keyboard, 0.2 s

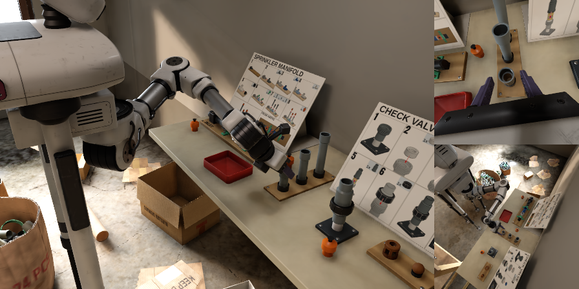R 201 583 940, 54 73 42, 61 0 -79, 57. Base. Camera 664, 1 47 88, 100 -1 0

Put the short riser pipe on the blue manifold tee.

> d7 f11 w5
